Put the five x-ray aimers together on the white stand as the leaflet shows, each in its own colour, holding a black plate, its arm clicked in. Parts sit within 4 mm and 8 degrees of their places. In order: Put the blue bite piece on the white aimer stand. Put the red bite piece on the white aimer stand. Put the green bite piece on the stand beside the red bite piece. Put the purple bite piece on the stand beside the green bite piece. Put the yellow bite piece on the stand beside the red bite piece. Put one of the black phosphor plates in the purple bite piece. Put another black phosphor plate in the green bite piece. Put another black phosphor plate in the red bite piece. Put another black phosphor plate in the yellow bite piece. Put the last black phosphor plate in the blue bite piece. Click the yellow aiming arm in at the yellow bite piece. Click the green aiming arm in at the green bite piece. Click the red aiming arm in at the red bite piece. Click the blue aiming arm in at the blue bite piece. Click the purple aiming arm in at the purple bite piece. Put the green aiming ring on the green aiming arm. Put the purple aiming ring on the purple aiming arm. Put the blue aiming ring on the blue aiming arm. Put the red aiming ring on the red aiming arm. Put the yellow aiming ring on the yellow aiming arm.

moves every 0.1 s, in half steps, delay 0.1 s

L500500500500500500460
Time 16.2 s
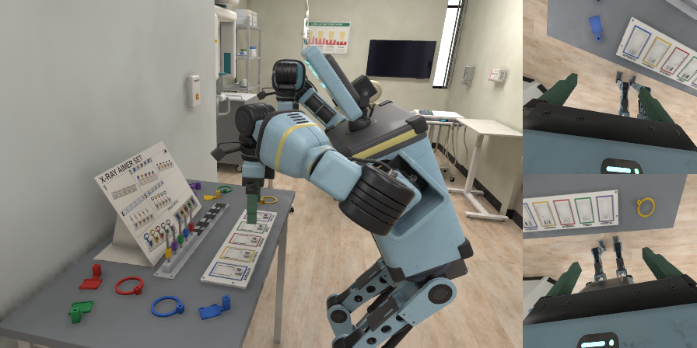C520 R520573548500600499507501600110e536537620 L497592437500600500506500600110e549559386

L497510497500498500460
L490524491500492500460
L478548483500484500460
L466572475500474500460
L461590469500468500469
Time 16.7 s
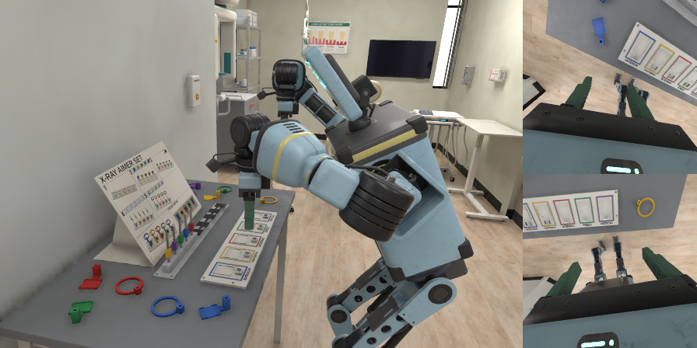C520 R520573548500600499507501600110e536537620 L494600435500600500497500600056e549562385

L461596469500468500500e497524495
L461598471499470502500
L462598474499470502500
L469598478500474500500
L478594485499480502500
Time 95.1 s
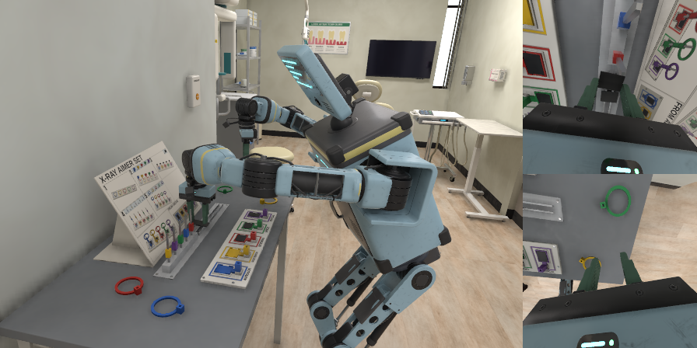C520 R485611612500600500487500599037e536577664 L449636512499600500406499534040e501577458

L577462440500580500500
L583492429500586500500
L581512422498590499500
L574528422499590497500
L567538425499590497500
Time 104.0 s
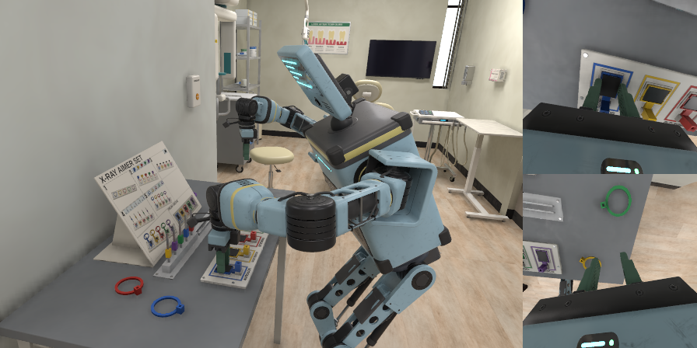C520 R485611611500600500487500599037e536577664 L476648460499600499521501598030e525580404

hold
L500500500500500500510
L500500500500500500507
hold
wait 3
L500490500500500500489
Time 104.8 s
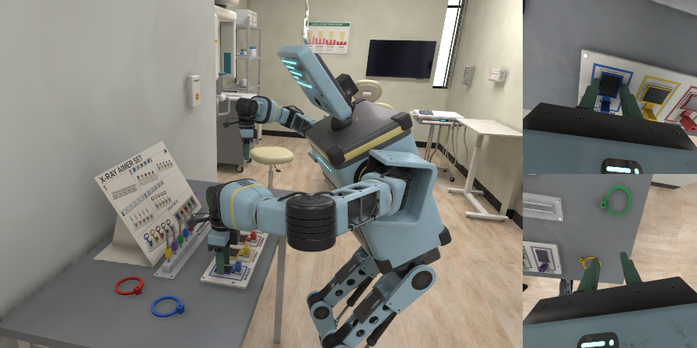C520 R485611611500600500487500599037e536577664 L475648460499600499521501598037e525580404

L494478500
L466468500
L436462503
L409456503
L396452504
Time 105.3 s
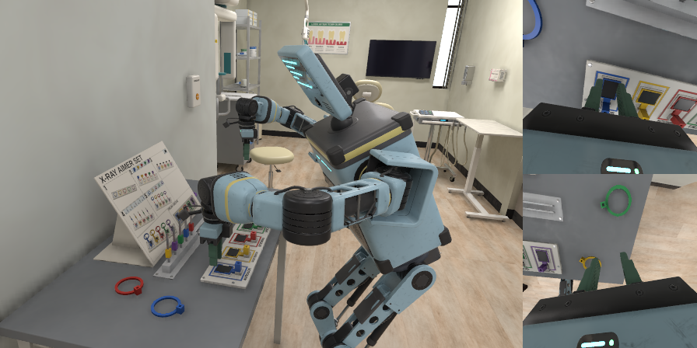C520 R485611611500600500487500599037e536577664 L465640460499600499521501598026e520577410

L398454504500500500500
L409462503
L432480504
L453496504
L465508506
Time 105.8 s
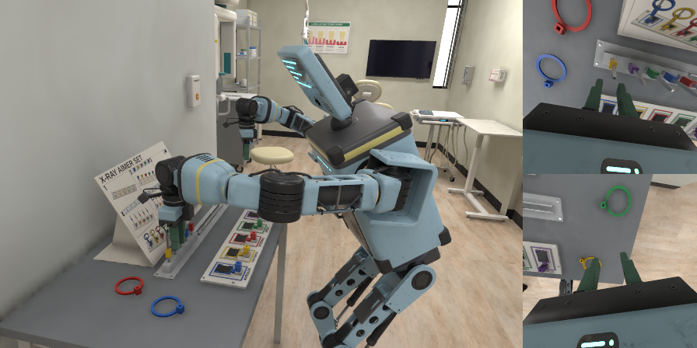C520 R485611612500600500487500599037e536577664 L443630461500600500521500598026e511575425

L473514506
L482512503500500500500
hold
L497500501
hold
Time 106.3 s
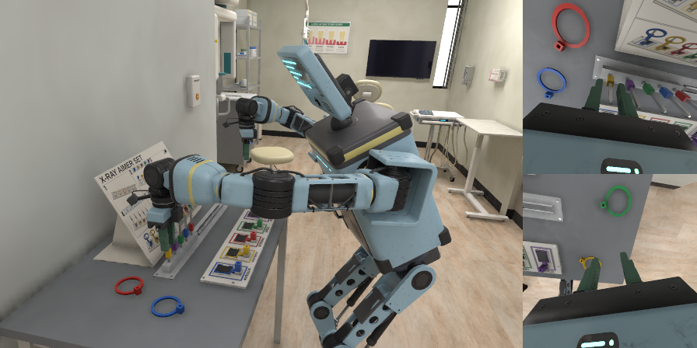C520 R485612611500600500487500599037e536577664 L437632462500600499521501598026e507577431

hold
hold
L501512498
L501522498
L500526500
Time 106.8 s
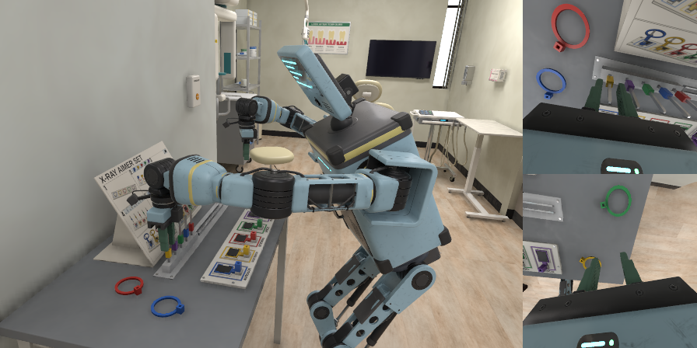C520 R485611611500600500487500599037e536577664 L437633462499600499521501598026e507578431

L500524500
L500520500
L500512500e503498499
hold
hold
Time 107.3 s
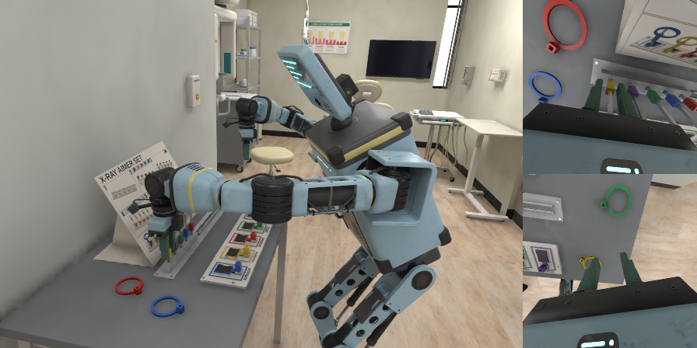C520 R485611611500600500487500599037e536577664 L437639461500600499521501598026e507580431

hold
L500500500500500500474
hold
hold
hold
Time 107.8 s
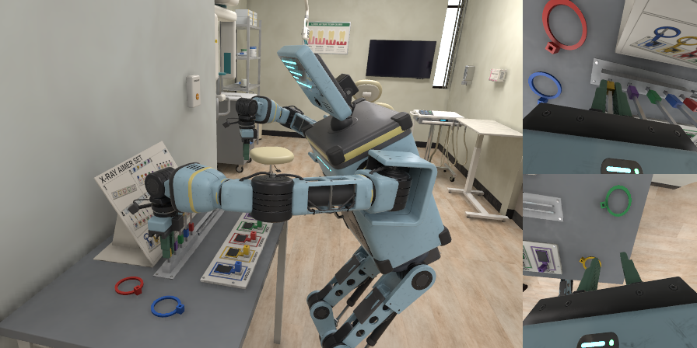C520 R485611611500600500487500599037e536577664 L437639462499600499521501598012e507580431

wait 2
L500482500
L500464500
L504462501
L513470500
L541476502
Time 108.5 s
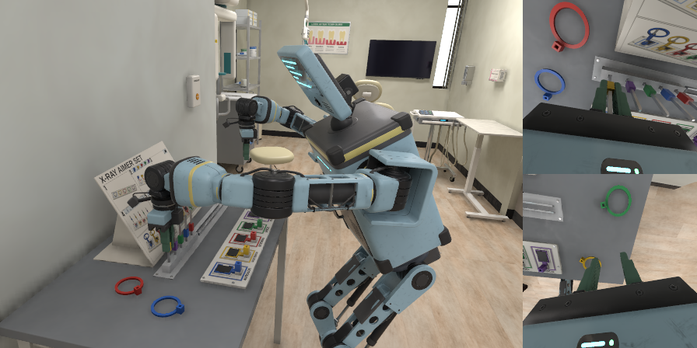C520 R485611612500600500487500599037e536577664 L437633462499600499521501598012e507577431

L572480505
L595482519
L607484533
L608486544e529478461
L609490548
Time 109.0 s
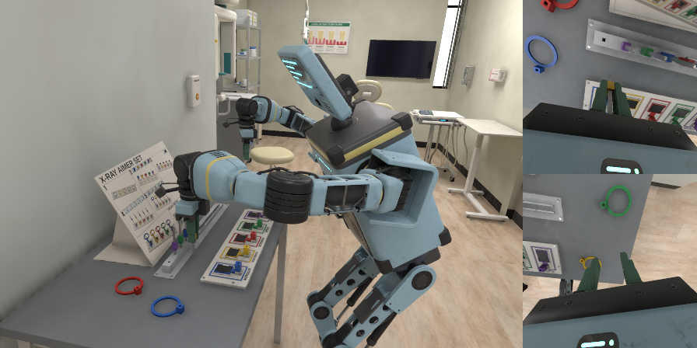C520 R485611611500600500487500599037e536577664 L460627467499600499521501598012e517571415

L611492547
L609494540
L593496531501502498500
L569498521e509492492
L540504512e505490497
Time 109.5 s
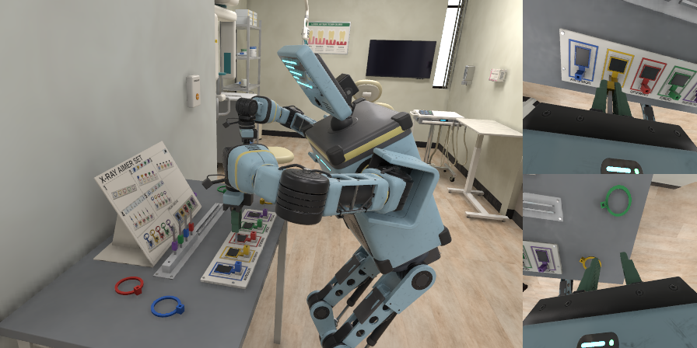C520 R485611611500600500487500599037e536577664 L486626478499600499522501598012e521569410

L515510505
L504510501
L500506500
hold
hold
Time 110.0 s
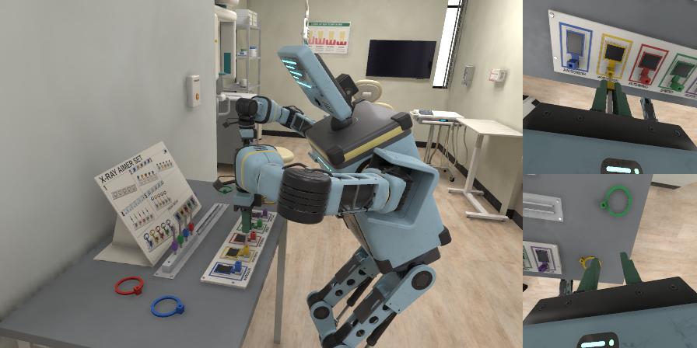C520 R485611611500600500487500599037e536577664 L491628479500600500522500598012e522568410

L499506502
L499512502
L499514502
L500516500
L500518500
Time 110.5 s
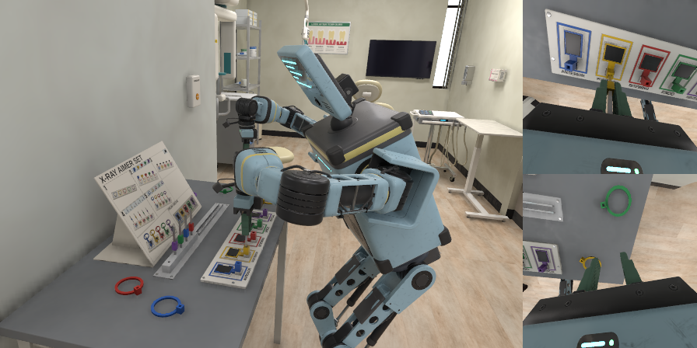C520 R485611611500600500487500599037e536577664 L491631480500600500522500598012e521570410

L500522500
L500524500
L500520500
L500516500
L500520500
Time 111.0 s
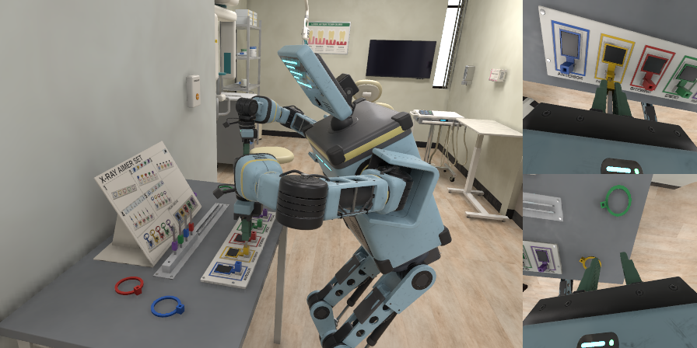C520 R485611611500600500487500599037e536577664 L491634480499600500522501598012e521572410

hold
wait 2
L498510499
L498504499
L500500500
L500496500
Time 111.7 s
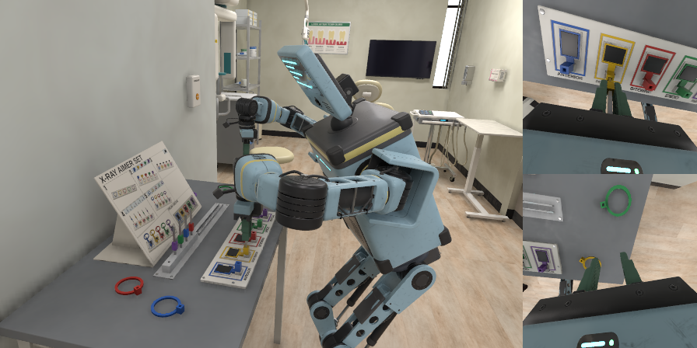C520 R485612611500600500487500599037e536577664 L491634480500600500522500598012e521572410

hold
hold
hold
L498502499
L500504500499500502514
L500504500
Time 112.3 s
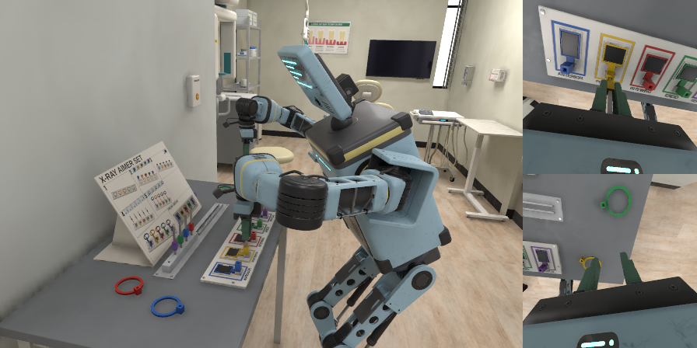C520 R485611611500600500487500599037e536577664 L491634480499600499522501598016e521572410

hold
hold
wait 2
L500484500
L498468499
L489464503
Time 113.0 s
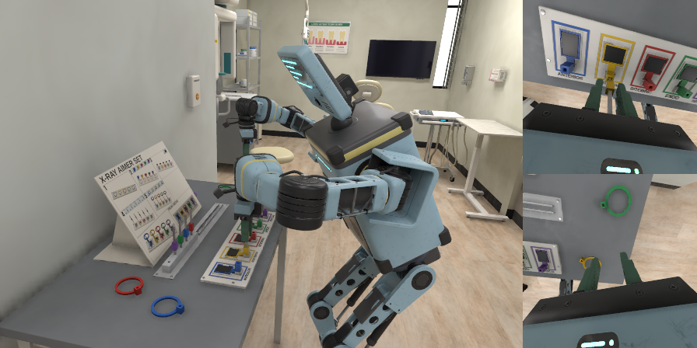C520 R485611611500600500487500599037e536577664 L491633480499600499522501598026e521572410

L473468506
L440468511e480484531
L410468512e472484544
L391486508e465498552
Re503492499 L385506500e463512551
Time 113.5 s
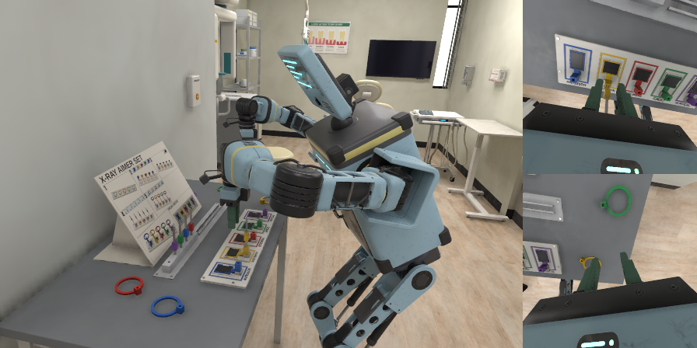C520 R485611611500600500487500599037e536577664 L478624481499600499522501598026e517567416

L385522494500498500500e463520558
L390530491e465526560
L411532496e470526556
L434526503e476520549
L454524507e483514541
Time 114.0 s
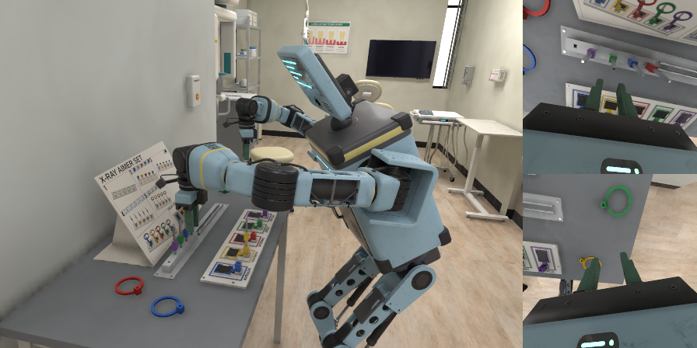C520 R485611611500600500487500599037e537576664 L449628480500600500521500598026e508573432

L469520505
L482510503
L493506502
hold
hold
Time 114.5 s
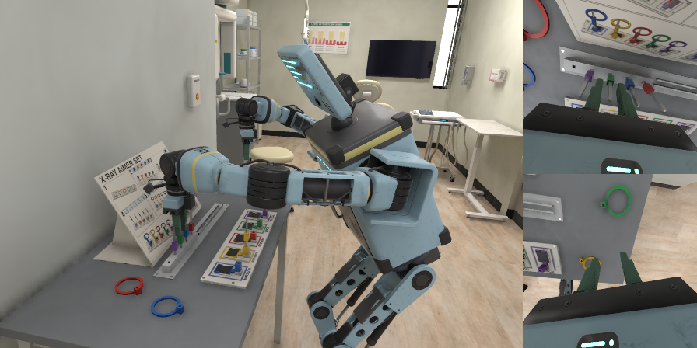C520 R485612611500600500487500599037e537576664 L441632481499600499521501598026e505575439

hold
hold
L500512500
L500524500
L500530500
L501526498
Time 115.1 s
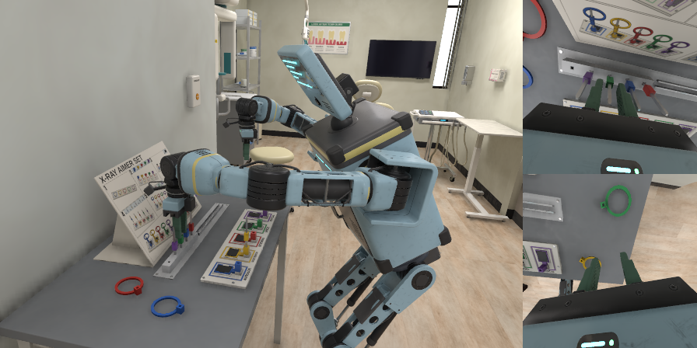C520 R485611611500600500487500599037e537576664 L441634481499600499521501598026e505576439

L500518500
L500510500
L500506500
hold
hold
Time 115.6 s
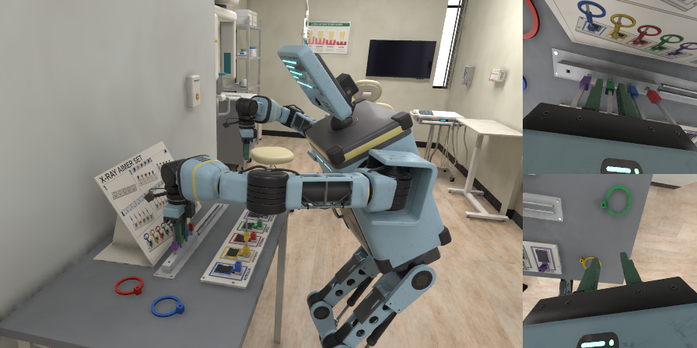C520 R485611611500600500487500599037e537576664 L441639481499600499521501598026e504579439

L500500500501498498474
hold
L500500500500500500500
L500500500
hold
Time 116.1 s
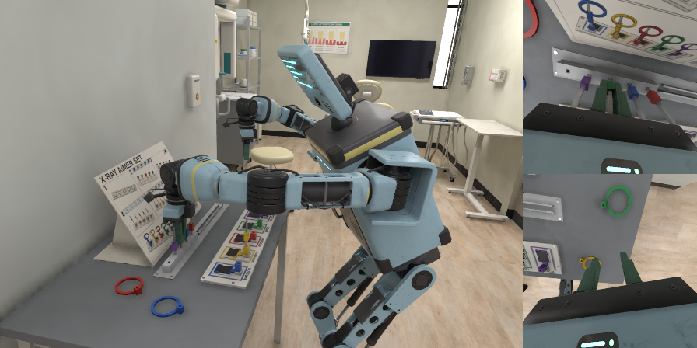C520 R485611611500600500487500599037e537576664 L441639481500600499520501598012e504579439

hold
L500480500
L500462500
L504462499
L516472501
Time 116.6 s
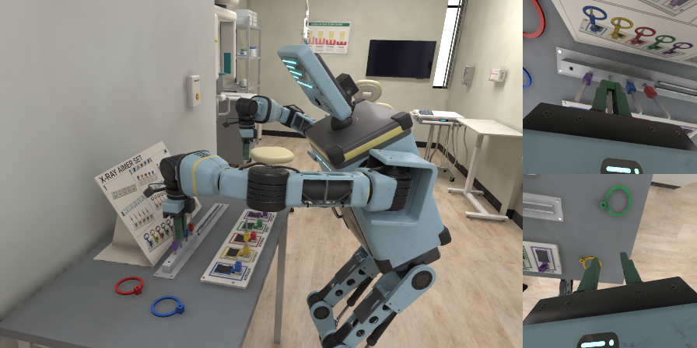C520 R485611611500600500487500599037e537576664 L441634481499600499520501598012e505577439

L547478504
L578480512
L594478535
L596476561
L588478580e498474512
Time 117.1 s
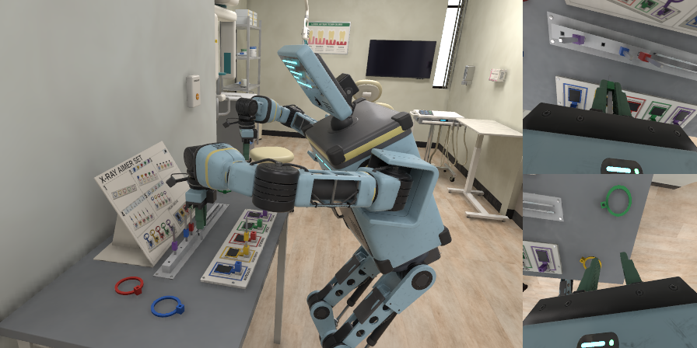C520 R485611611500600500487500599037e537576664 L459628487499600499520501598012e509572430

L585484589e492474533
L585488591
L588492588
L592498583
L592502575
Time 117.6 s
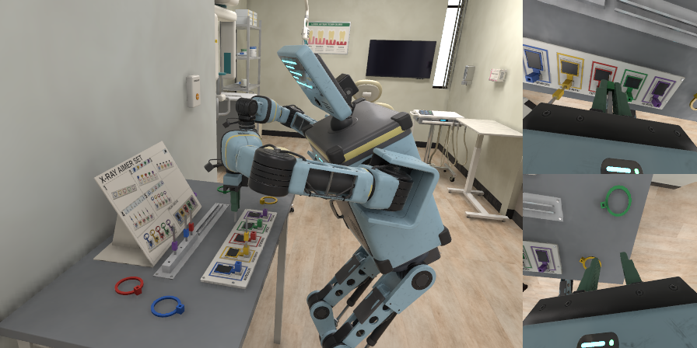C520 R485611611500600500487500599037e537576664 L482625511499600499520501598012e507566438

L584506560
L569508542e496488534
L541510523e497494522
L516512509
L503510503
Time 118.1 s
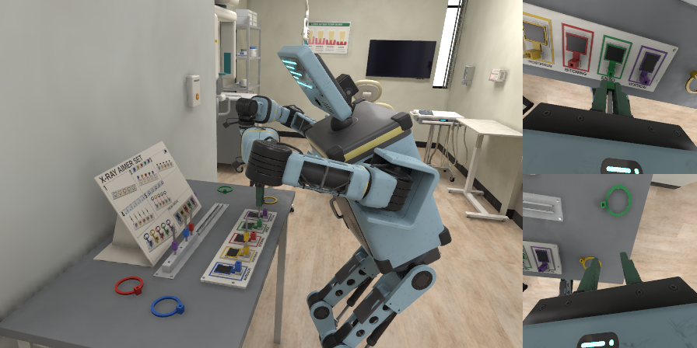C520 R485611611500600500487500599037e536576664 L500627523499600499520501598012e505564448

hold
hold
hold
L500506500
L500514500
L500516500
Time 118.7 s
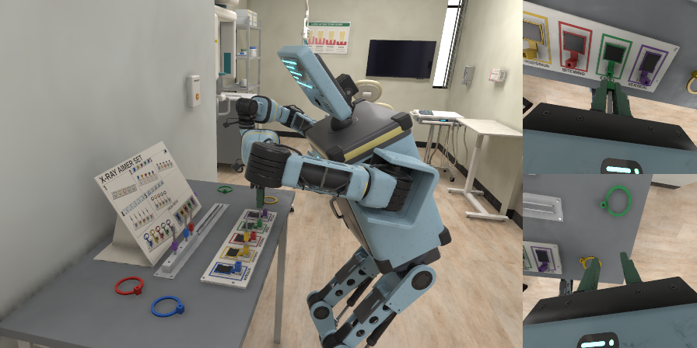C520 R485611611500600500487500599037e537576664 L500629524500600500520501598012e504565448

L500514500
L501518498
L501522498
L500522500
L499520502
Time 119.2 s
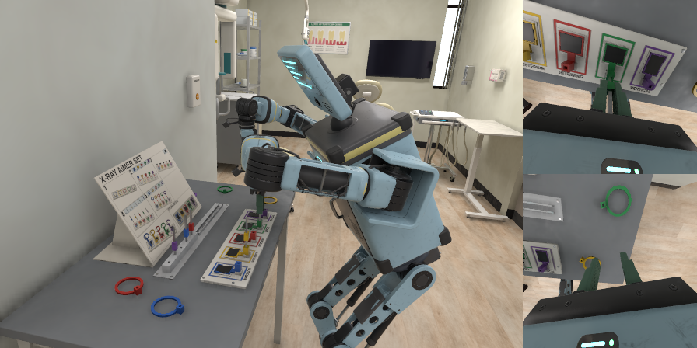C520 R485611611500600500487500599037e537576664 L500634523499600499520501598012e504568448

L500516500
L500518500
L498518499
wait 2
L500510500
L500504500
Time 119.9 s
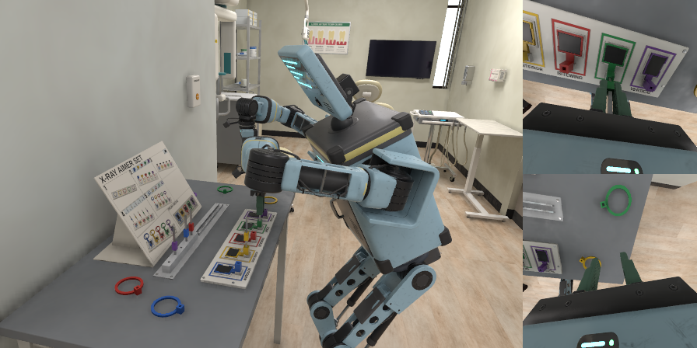C520 R485612611500600500487500599037e537576664 L500635523499600499520501598012e503569448

L500500500
L500496500
hold
hold
hold
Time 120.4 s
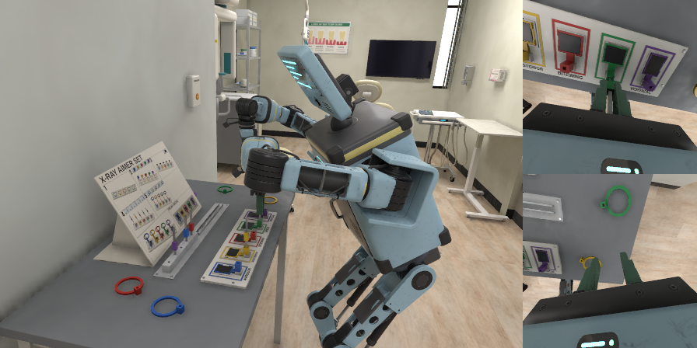C520 R485611611500600500487500599037e537576664 L500634523499600499520501598012e503569448

L498502499
L500504500500500500514
hold
hold
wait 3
L500484500
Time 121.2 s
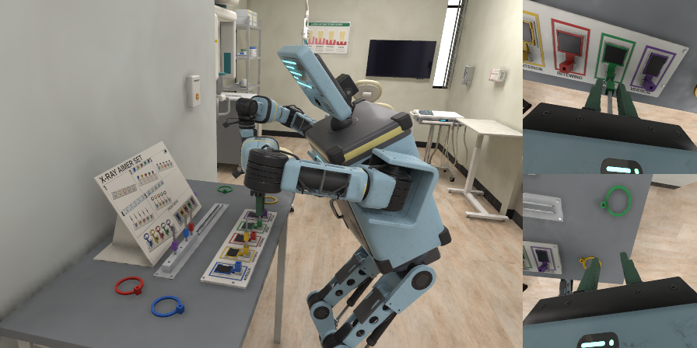C520 R485611611500600500487500599037e537576664 L500635523500600499520501598026e503569448

L496466501
L477460501
L454466500e503484503
L421468499e502486507
L395472493
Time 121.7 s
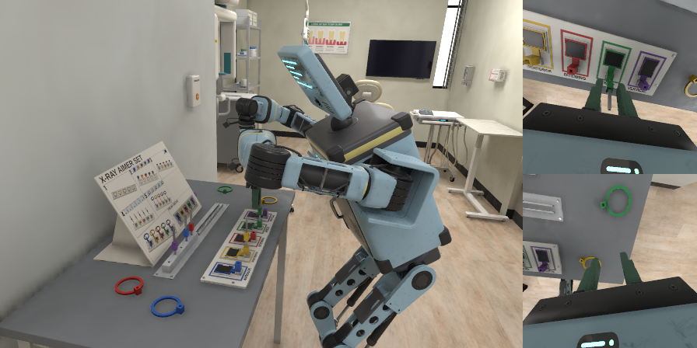C520 R485611611500600500487500599037e537576664 L495627524500600500520501598026e504566448

L386482475
L393494454499502502500
L407510429
L422524415
L424532422
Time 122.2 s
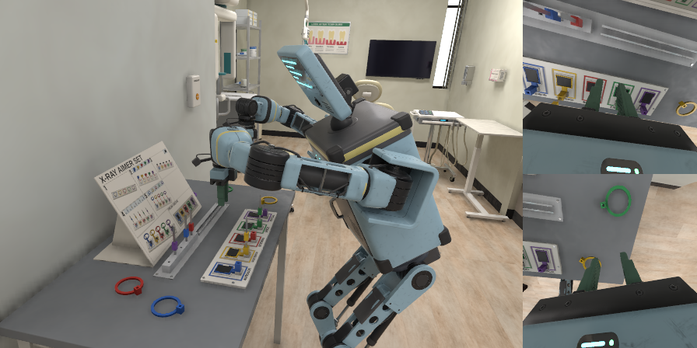C520 R485612612500600500487500599037e537576664 L467623514499600499521501598026e504568447

L424530441
L437524468
L455518490
L466516502
L473514506
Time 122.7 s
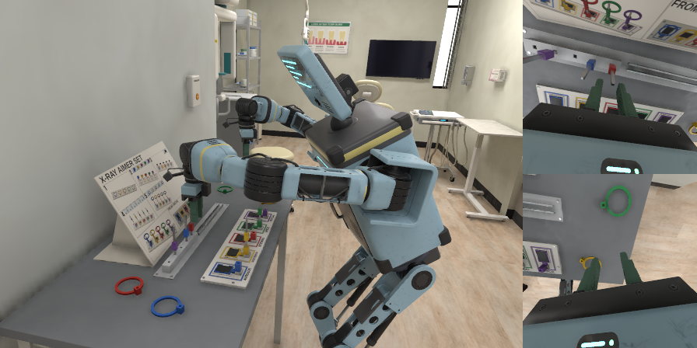C520 R485611611500600500487500599037e537576664 L448631500499600499521501598026e503575447

L484508505
L493504502
hold
hold
hold
L499512502
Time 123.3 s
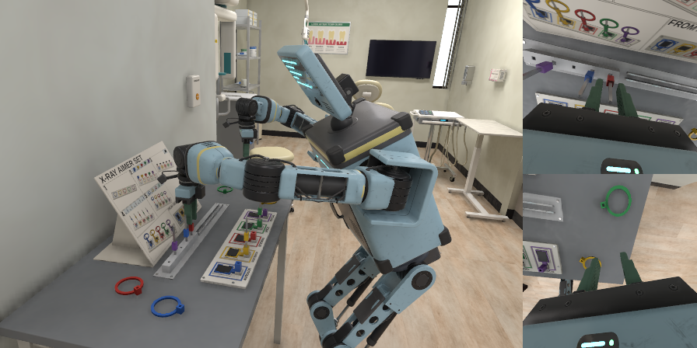C520 R485611611500600500487500599037e537576664 L445632501499600499521501598026e502576450

L499524502
L502528501
L500524500
L500516500
L500512500
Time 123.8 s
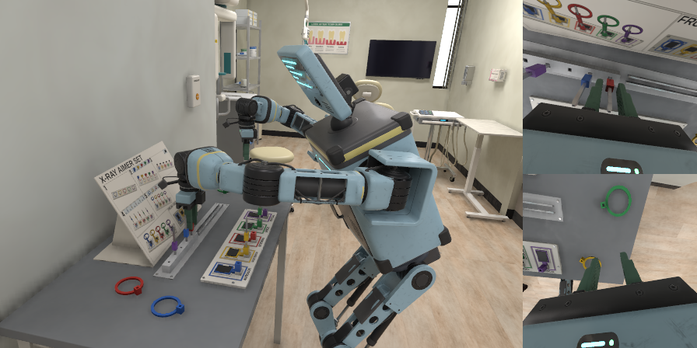C520 R485611611500600500487500599037e537576664 L445637501499600499521501598026e502579450

hold
hold
L500498500500500500474
hold
L500500500
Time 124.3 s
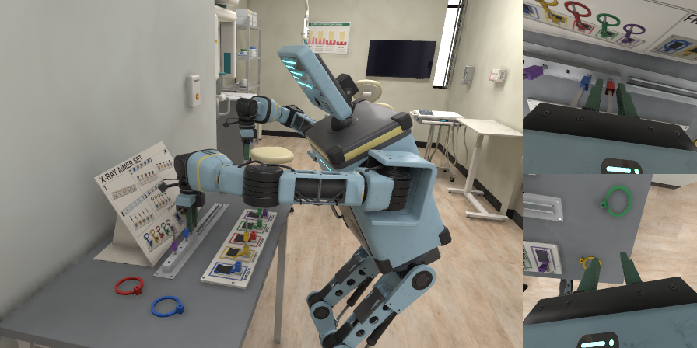C520 R485611611500600500487500599037e537576664 L445639501499600499521501598022e502579450

hold
hold
hold
L500480500e502480501
L502462501e502472501
L508462500
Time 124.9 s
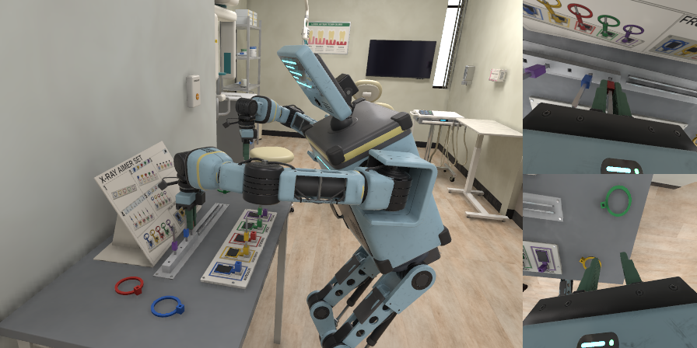C520 R485612611500600500487500599037e537576664 L445636501499600499521501598012e502578450

L519472500
L552478499
L588482500
L611482499
L621480500
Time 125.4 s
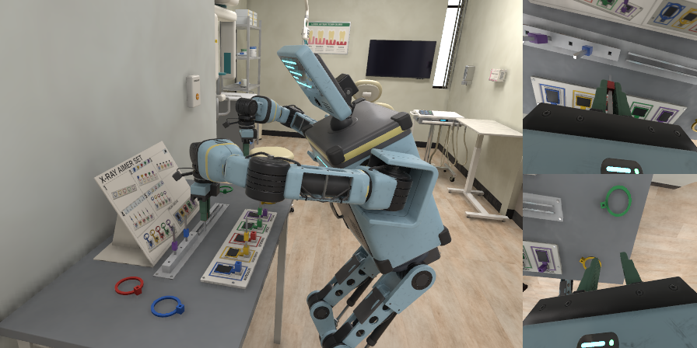C520 R485612611500600500487500599037e537576664 L459629501498600499521501598012e504572442

L626484499e522478448
Re501496498 L621488500e521476458
L605492499e517480472
L582498498
L548502500
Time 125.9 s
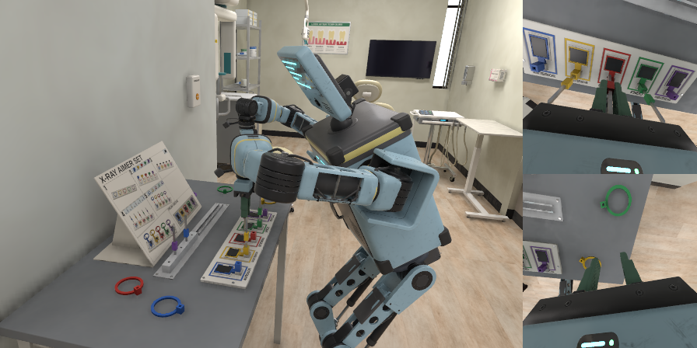C520 R485612611500600500487500599037e537576664 L491626501499600499521501598012e510566429

L518510501
L504510501
L502506501
hold
hold
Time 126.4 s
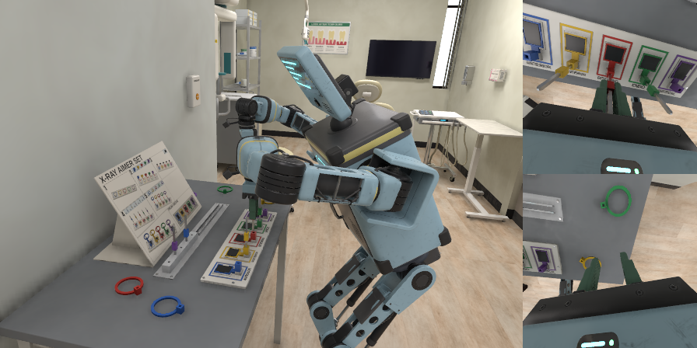C520 R485612611500600500487500599037e537575664 L495628501499600499521501598012e511566427

hold
L499506502
L501510503
L502512501
L500514500502502501500
L500520500
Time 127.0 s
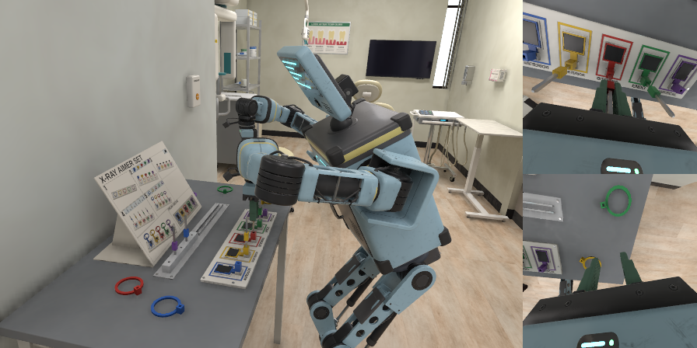C520 R485612611500600500487500599037e537575664 L495630502499600499521501598012e510567428

L500522500
L498522499
L498520499
L497516501
L497520501
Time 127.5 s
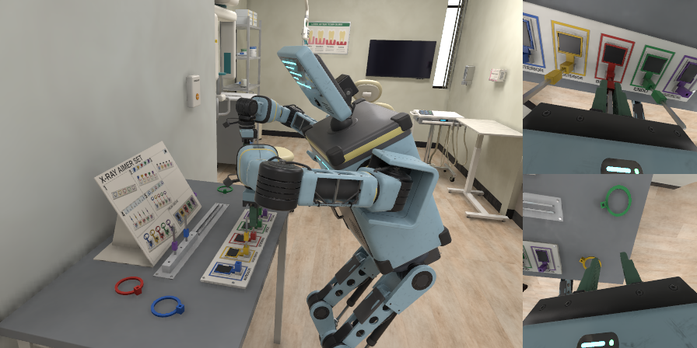C520 R485611611500600500487500599037e537575664 L495634502499600500522500598012e510570427

hold
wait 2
L498510499
L498504499
L497500501
L497496501
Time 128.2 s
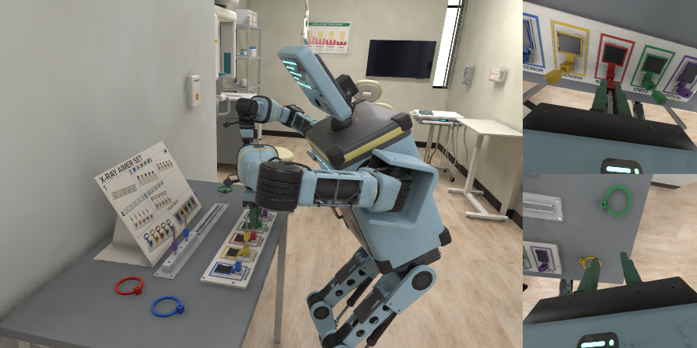C520 R485612611500600500487500599037e537576664 L495634502499600500522500598012e510570427

hold
hold
L498498499
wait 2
L498502499
L498504499499500502514
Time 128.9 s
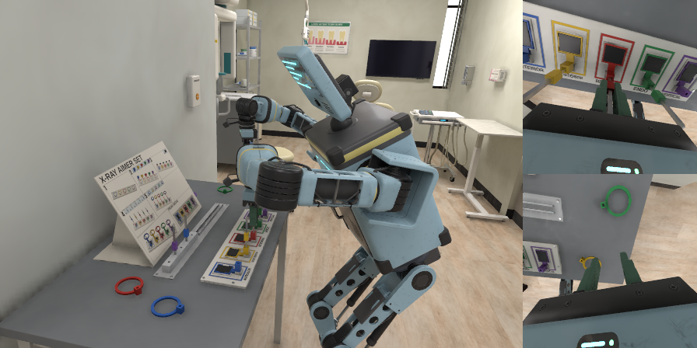C520 R485611611500600500487500599037e537575664 L495634502500600500522500598012e510570427

hold
L499502502
hold
hold
hold
L503484499
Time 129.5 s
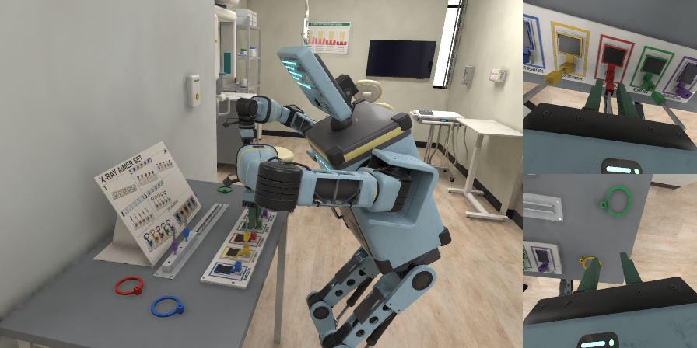C520 R485611611500600500487500599037e537575664 L495634502499600500522501598026e510570427

L498468499
L486464504e503476505
L467468506
L432470502
L401474495
